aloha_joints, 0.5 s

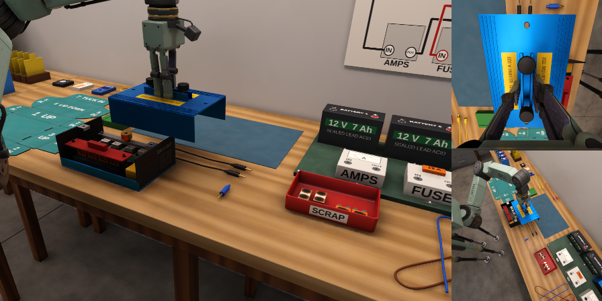R joints -49 116 67 106 59 102 25, 633 -87 980, 1 0 -100, -100 0 -1, 22. Torso joints 543. Base. Camera 9 -541 1209, 80 39 -45, 45 -89 3
[-0.854, 2.024, 1.176, 1.844, 1.024, 1.778, 0.429, 0.18, 0.543, 0.000, 0.000, 0.000]

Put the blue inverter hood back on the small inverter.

[-1.176, 1.966, 0.976, 2.114, 0.908, 1.815, 0.425, 0.00, 0.542, 0.000, 0.000, 0.000]
